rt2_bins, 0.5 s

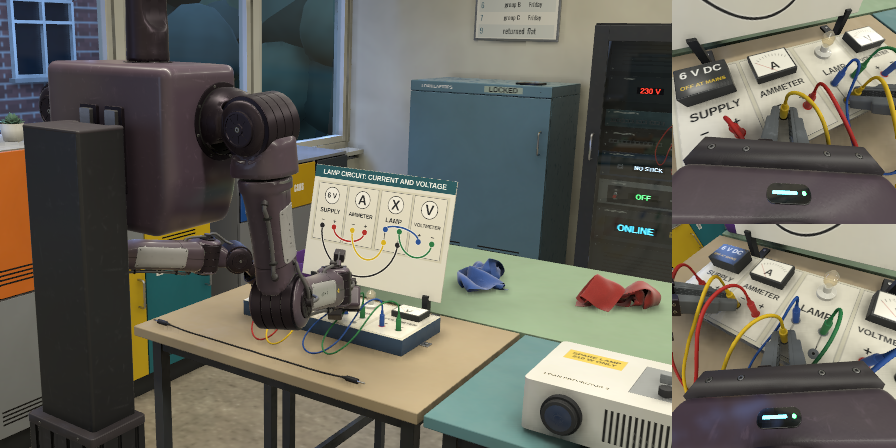R 582 -40 910, 68 42 -60, 53 -85 0, 11. L 602 84 910, 70 -38 -61, -48 -88 0, 13. Base. Camera -906 -1023 1546, 81 54 -23, 56 -83 2

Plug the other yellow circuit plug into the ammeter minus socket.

0 120 124 137 124 128 128 195 120 131 138 132 129 128 212 128 128 128
